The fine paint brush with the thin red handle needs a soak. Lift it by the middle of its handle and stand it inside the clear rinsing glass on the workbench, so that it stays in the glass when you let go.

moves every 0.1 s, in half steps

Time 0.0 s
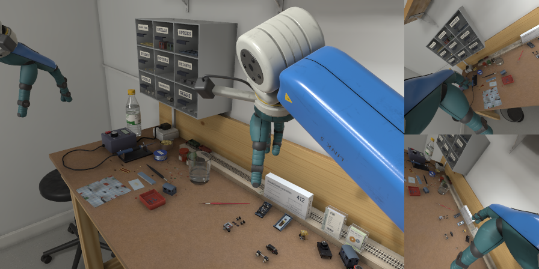C524 R524557352500600500538500592096t515488623i521606624m504606625e550545262 L411549399500600500462500407096t515512623i521394624m504394625e332543357

R499498498 L499498498
B501500495
B503500483
B505500467
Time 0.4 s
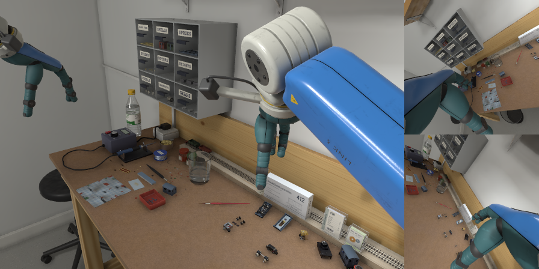C524 R527557349500600500541500591096t515488623i521606624m504606625e551545260 L415549400500600500459500409096t515512623i521394624m504394625e334543359

B508500452
B510499440
L505496496 B511499433
B512499429
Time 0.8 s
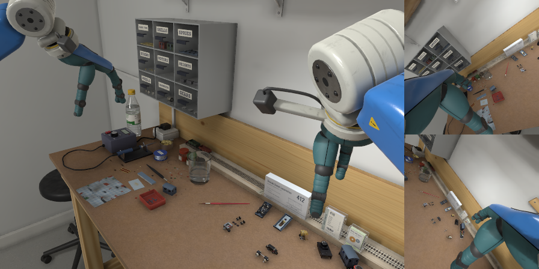C524 R546558331500600500557500582096t515488623i521606624m504606625e553545241 L445550401500600499444500417096t515512623i521394624m504394625e356543374

B512500429
B511499436
B509499445
B507500459
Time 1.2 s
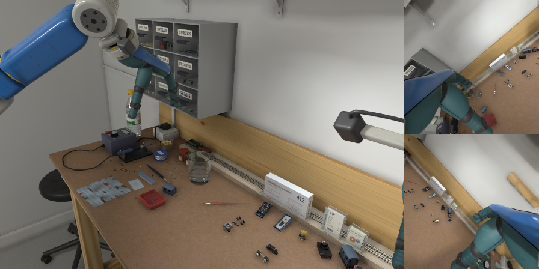C524 R561558310500600500570500571096t515488623i521606624m504606625e552545219 L475549396500600500430499429096t515512623i521394624m504394625e383543386

B504500473
hold
hold
hold
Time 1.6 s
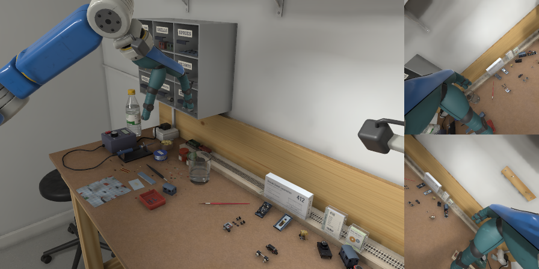C524 R563558305500600500573500569096t515488623i521606624m504606625e551545213 L479549395500600500428500431096t515512623i521394624m504394625e390543389

hold
hold
hold
hold
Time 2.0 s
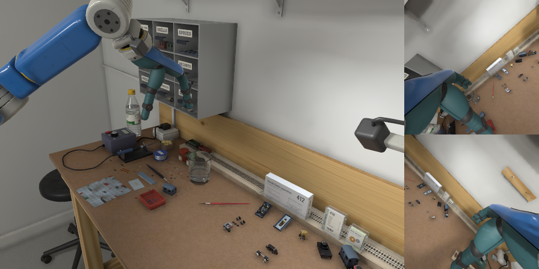C524 R563558306500600500573500569096t515488623i521606624m504606625e551545213 L479549395500600500428500431096t515512623i521394624m504394625e390543389

hold
R497496497
hold
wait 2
Li499500500m500510500
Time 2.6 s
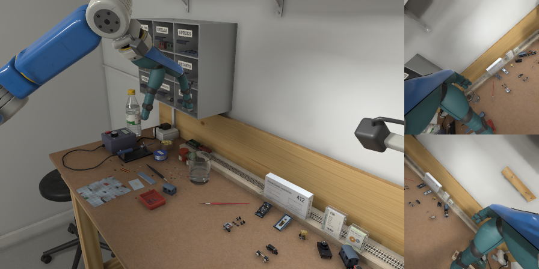C524 R563557306500600500573500569096t515488623i521606624m504606625e551545213 L479549395500600500428500431096t515512623i521394624m504394625e390543389

Li497500500m500534493
Li495500500m501555471
Li495500500m502550457
Lm502529460
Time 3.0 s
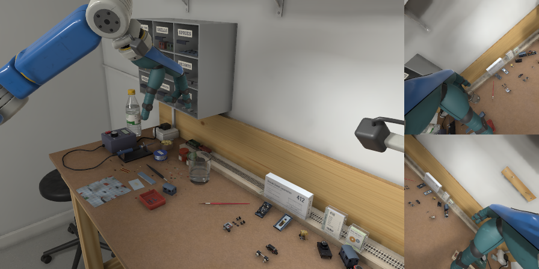C524 R563557306500600500573500569096t515488623i521606624m504606625e551545213 L479549395500600500428500431076t515512623i517395624m505447600e390543389

hold
hold
Lm500501495
hold
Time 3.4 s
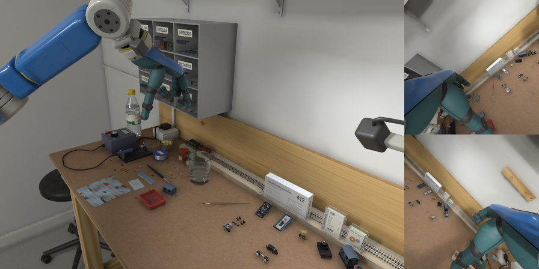C524 R563557306500600500573500569096t515488623i521606624m504606625e551545213 L479549395500600500428500431072t515512623i515395624m506457576e390543389

hold
L507510506500494500500t500496501i500508501
L516526515499488498500t500488501i500517498
L529546524499482498500t500489501i500516497
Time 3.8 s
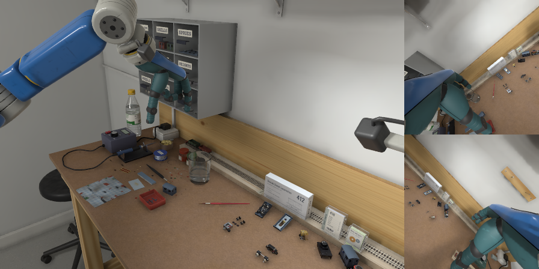C524 R563557305500600500573500569096t515488623i521606624m504606625e551545213 L481553397500600499431500427058t515505624i515408624m506457575e391544389

L536560532499478498500t500488499i500515488
L542568534499474498500t500490494i501513485
L542570534498474496500t500488487i501511487
L543570535498476496500t500488484i501510494
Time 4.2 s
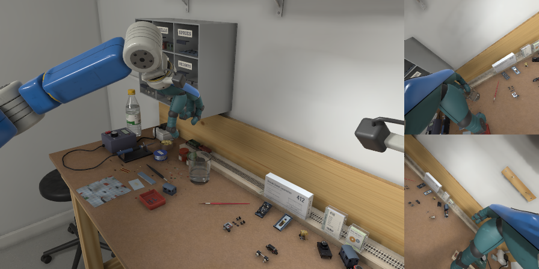C524 R563557306500600500573500569096t515488623i521606624m504606625e551545213 L490566404502600498445500417034t516490616i516424608m506457575e397550390

L542568534501476497500t501489487i501509498
L541568532501476497500t501487493i501510500
L541568532501476497500i501505500
L539570533498478496500t501490499
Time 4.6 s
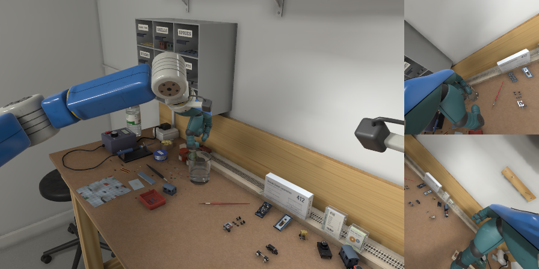C524 R563557306500600500573500569096t515488623i521606624m504606625e551545213 L498580411503600498459500409016t517477607i517433608m506457575e404556390

L538570531499478498500t500498499i501504498m500499498
L538570531501478497500t500502500i500502500m500499500e545526493
L540568530501478497500t500499500
L537566529500480496500m500500501
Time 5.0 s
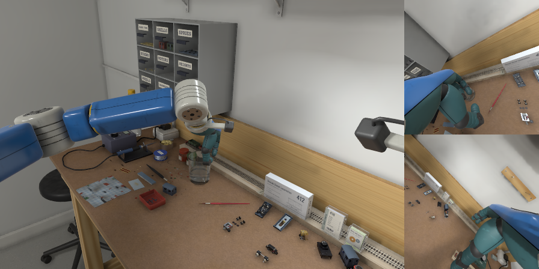C524 R563557306500600500573500569096t515488623i521606624m504606625e551545213 L506594417505600498472500404014t517475606i518435608m506456574e413562389

L537566527500480496500t501496500
L534568526501480497500t500497499i500505498m500500499
L534570526501480497500t501491496i502510495m500500497
L531568525501482497500t500498499i500502499m500500499
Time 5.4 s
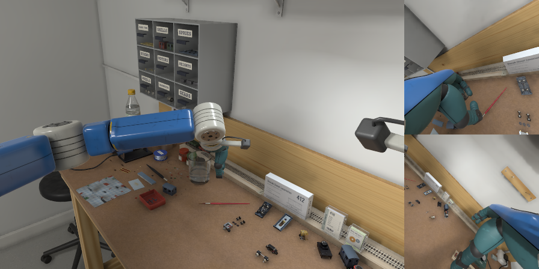C524 R563557305500600500573500569096t515488623i521606624m504606625e551545213 L513607422507600499484500401007t517470605i518439606m506456573e422568386

L528566522501482497500t500501501i499496501m500500501
L527562521501482497500i499494503
L525560517501484497500
L522558514501484497500
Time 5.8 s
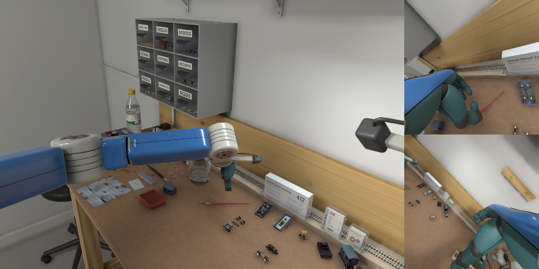C524 R563557305500600500573500569096t515488623i521606624m504606625e551545213 L519620426508600500496500400009t517471606i518436608m506456574e431573381

L518556511501486497500
L512544508501488497500
L506530504502492499500
L501514502
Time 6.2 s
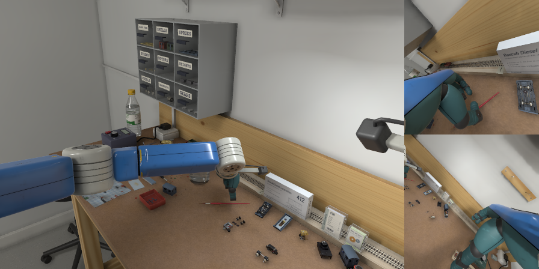C524 R563558305500600500573500569096t515488623i521606624m504606625e551545213 L522630428509600501504500400010t517471606i518436608m506456574e438577376

hold
hold
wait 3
L495494498
hold
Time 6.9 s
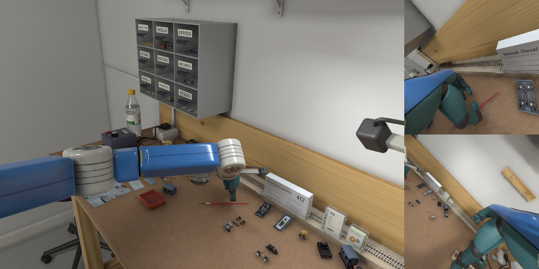C524 R563557305500600500573500569096t515488623i521606624m504606625e551545213 L522630428509600501504501400010t517471606i518436608m506456574e438577376

hold
hold
L497508499
L497520497e505504496
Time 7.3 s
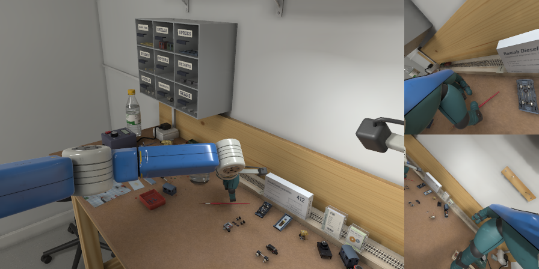C524 R563557305500600500573500569096t515488623i521606624m504606625e551545213 L522631428509600501504501400010t517471606i518436608m506456574e438577376

L498530495
L498528496499500498500
L498526496
L497522497
